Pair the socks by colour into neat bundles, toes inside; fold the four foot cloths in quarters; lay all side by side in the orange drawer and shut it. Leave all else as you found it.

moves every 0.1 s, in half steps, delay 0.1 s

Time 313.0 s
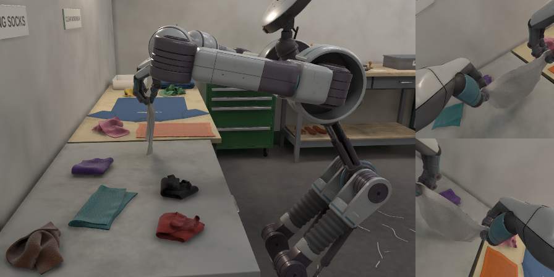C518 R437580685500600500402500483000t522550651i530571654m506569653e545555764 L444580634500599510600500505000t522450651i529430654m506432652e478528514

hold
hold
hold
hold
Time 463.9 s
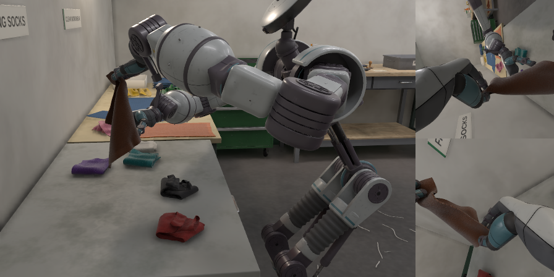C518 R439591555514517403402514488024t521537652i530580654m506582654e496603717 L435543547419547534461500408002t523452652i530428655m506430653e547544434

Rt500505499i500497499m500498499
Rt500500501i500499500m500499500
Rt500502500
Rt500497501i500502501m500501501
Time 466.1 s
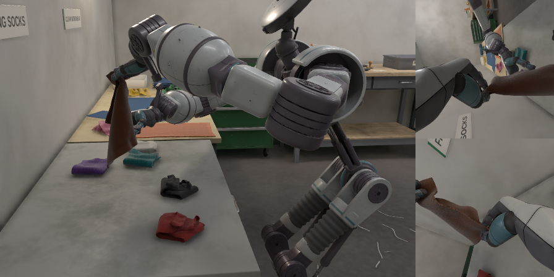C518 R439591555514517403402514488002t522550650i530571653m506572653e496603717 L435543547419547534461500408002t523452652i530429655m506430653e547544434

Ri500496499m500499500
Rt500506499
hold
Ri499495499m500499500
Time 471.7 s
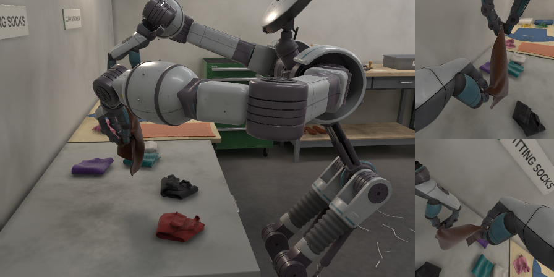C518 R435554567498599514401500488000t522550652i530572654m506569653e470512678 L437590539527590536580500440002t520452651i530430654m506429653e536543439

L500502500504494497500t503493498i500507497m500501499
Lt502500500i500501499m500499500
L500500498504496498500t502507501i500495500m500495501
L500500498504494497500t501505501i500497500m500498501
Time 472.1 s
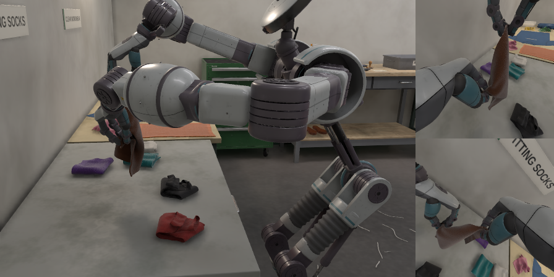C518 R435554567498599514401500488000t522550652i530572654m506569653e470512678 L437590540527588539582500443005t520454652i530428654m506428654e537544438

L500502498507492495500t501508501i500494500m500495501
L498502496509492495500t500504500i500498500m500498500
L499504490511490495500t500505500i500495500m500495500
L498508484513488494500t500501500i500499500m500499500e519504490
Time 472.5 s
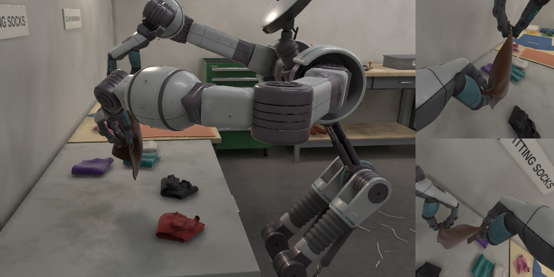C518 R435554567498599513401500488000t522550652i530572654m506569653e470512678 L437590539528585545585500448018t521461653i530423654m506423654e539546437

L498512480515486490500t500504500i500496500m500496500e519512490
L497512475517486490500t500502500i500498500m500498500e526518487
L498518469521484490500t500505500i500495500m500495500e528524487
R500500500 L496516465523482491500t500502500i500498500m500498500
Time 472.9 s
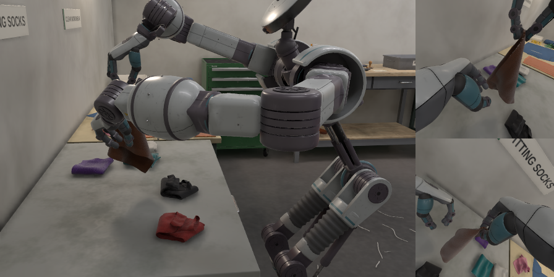C518 R435554567498599513401500488000t522550652i530572654m506569653e470512678 L437592535528577558590500457025t521465653i530419654m506419654e544549435

L498520466526480489500t500504500i500496500m500496500
L499524462527480489500t500502500i500499500m500498500
L499524460529480491500t500505500i500495500m500495500
L497522461527480493500
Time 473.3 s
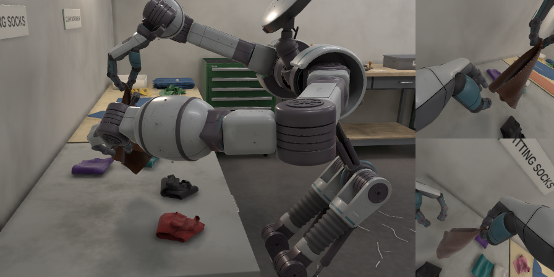C518 R435554567498599513401500488000t522550652i530572654m506569653e470512678 L436596528523562575595500470032t521468653i530416654m506416654e552556432

L499514476517486496500
hold
hold
hold
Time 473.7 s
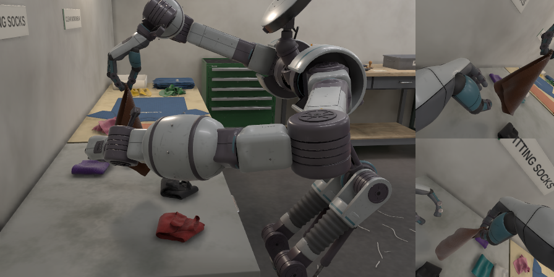C518 R435554567498599514401500488000t522550652i530572654m506569653e470512678 L435598524519553583598500478039t521471653i530412654m505412654e555558431

hold
hold
hold
hold
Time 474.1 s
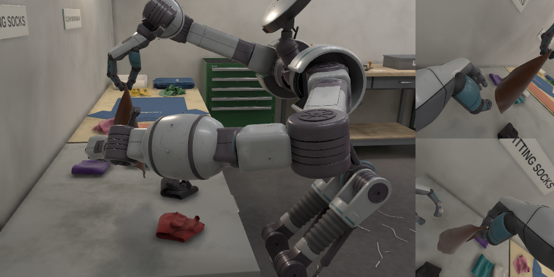C518 R435554567498599514401500488000t522550652i530572654m506569653e470512678 L435598524519553583598500478039t521471653i530412654m505412654e555558431

hold
hold
hold
hold
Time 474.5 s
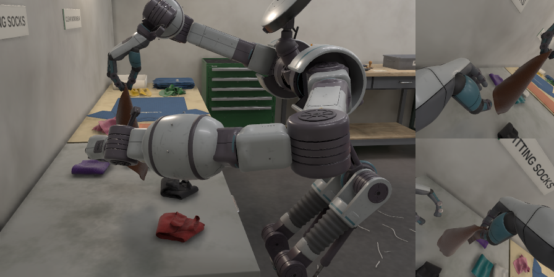C518 R435554567498599514401500488000t522550652i530572654m506569653e470512678 L435598524519553582598500478039t521471653i530412654m505412654e555558431

hold
hold
hold
hold
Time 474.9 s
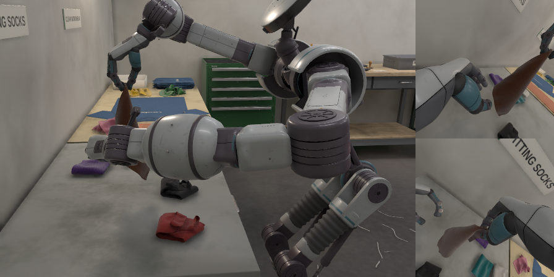C518 R435554567498599514401500488000t522550652i530572654m506569653e470512678 L435598524519553582598500478039t521471653i530412654m505412654e555558431

hold
hold
hold
hold
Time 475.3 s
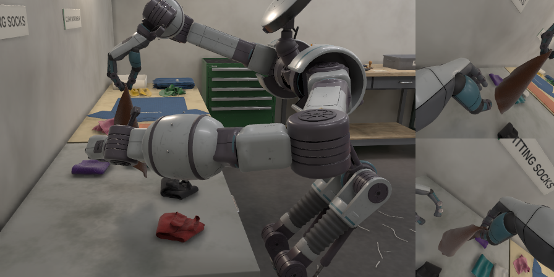C518 R435554567498599514401500488000t522550652i530572654m506569653e470512678 L435598524519553582598500478039t521471653i530412654m505412654e555558431

hold
hold
hold
hold
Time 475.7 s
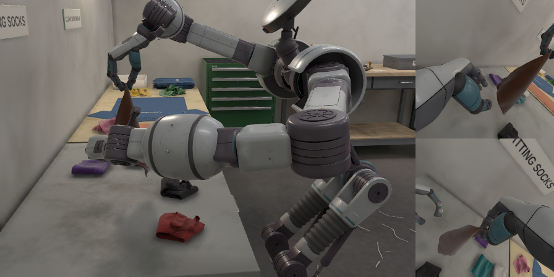C518 R435554567498599514401500488000t522550652i530572654m506569653e470512678 L435598524519553582598500478039t521471653i530412654m505412654e555558431

hold
hold
hold
hold
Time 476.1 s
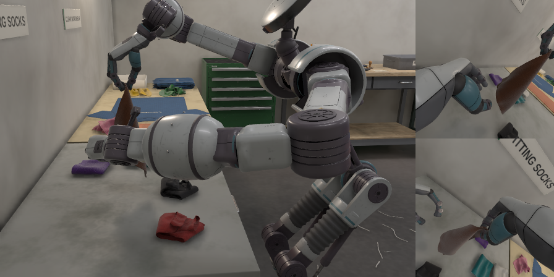C518 R435554567498599514401500488000t522550652i530572654m506569653e470512678 L435598524519553582598500478039t521471653i530412654m505412654e555558431

hold
hold
hold
hold
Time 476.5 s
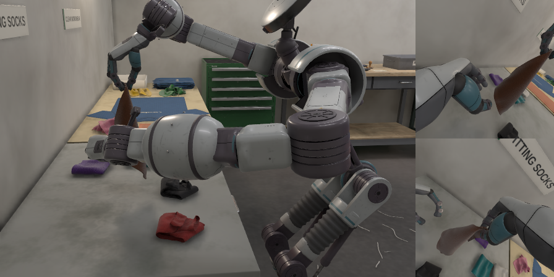C518 R435554567498599514401500488000t522550652i530572654m506569653e470512678 L435598524519553582598500478039t521471653i530412654m505412654e555558431

hold
hold
hold
hold
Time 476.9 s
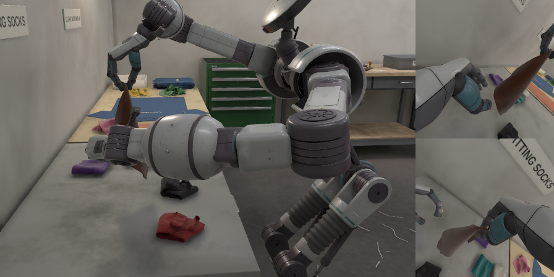C518 R435554567498599514401500488000t522550652i530572654m506569653e470512678 L435598524519553582598500478039t521471653i530412654m505412654e555558431

hold
hold
hold
hold
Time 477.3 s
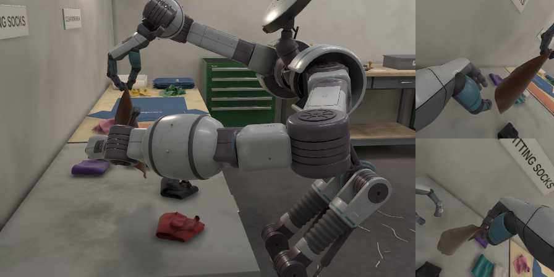C518 R435554567498599514401500488000t522550652i530572654m506569653e470512678 L435598524519553582598500478039t521471653i530412654m505412654e555558431

hold
hold
hold
hold
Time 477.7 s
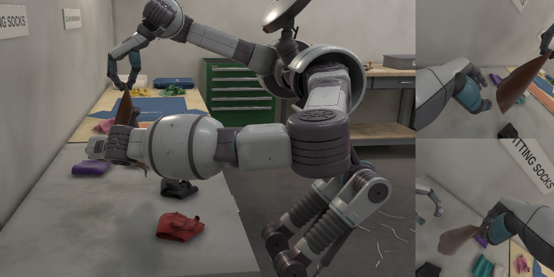C518 R435554567498599514401500488000t522550652i530572654m506569653e470512678 L435598524519553582598500478039t521471653i530412654m505412654e555558431

hold
R500500500502494500500 L498500500502502500500
R500498500504490500500 L496500500
R500498500504488500500 L496502502
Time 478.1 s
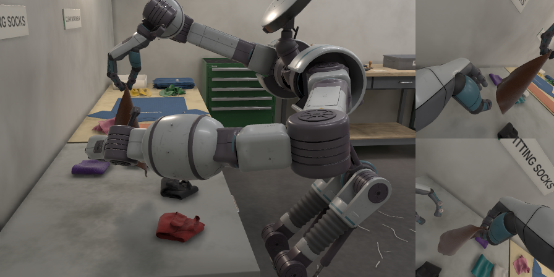C518 R435554567497599515401500485000t522550652i530572654m506569653e470512678 L435598524519553583597500477039t521471653i530412654m505412654e554559431

R502498500504486500500 L496502502500502498500
R502500500506484501500 L496502502
R500500498506484501500 L494500501502502500500
R500500498506482501500 L494502499502502500500
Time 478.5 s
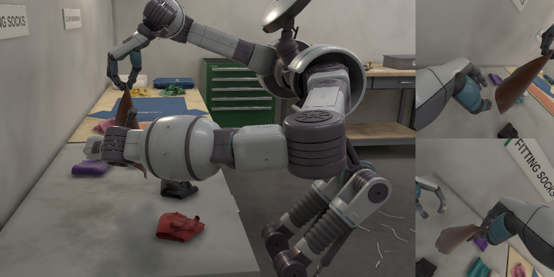C518 R435553567495598518403500475000t522550652i530572654m506569652e470512679 L434598524521552583597500476039t521471653i530412654m505412654e553559431

R502498498506478503500 L494502499500504500500
R502498498508476503500e505496511 L492502501500504500500
R502498500510474503500 L492502503502504500500e487500505
R502498500509470505500 L490502501
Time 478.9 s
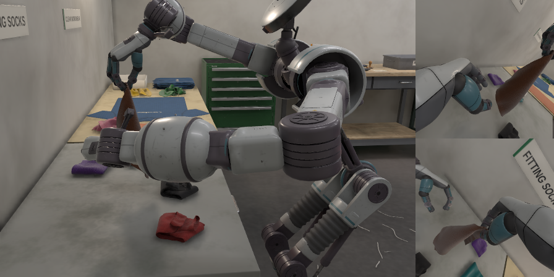C518 R436553567490597523409500459000t522550652i530572654m506569652e471512681 L433599524523552583596500473039t521471653i530412654m505412654e550560432

R502498500509468505500 L488500501502504500500
R502500500509466505500 L490504501502504498500
R502498498509464507500 L488504501502504498500
R502498500509464509500e505504523 L488504501502506500500e483518508
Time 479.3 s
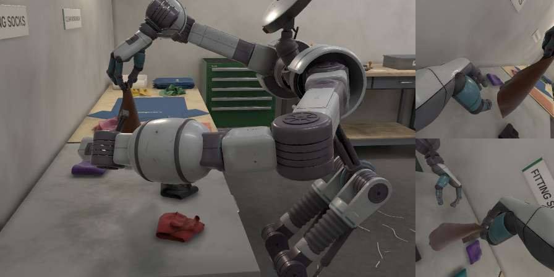C518 R436553567480594526421500438000t523550652i530572654m506569652e471513685 L430599524525550583596500471039t521471653i530412654m505412654e547561434

R504498500507466509500 L490502503502506500500e483524510
R504498500507466509500 L490502501e485520508
R504498500507466509500 L488502503502504498500e487518508
R504500502507466509500 L490504503e487518508
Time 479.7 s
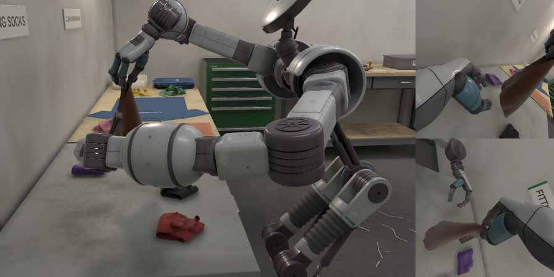C518 R436552567466591525440500420000t523551652i530572654m506569652e472514689 L428599524528549582595500467039t521471653i530412654m505412654e544565436

R502500502505468509500 L490502501502504500500e487516508
R502500502503472508500 L490502501500504500500e487514508
R502498502503474506500 L490502501500504500500e485508508
R504500502503476506500 L494502501502504500500
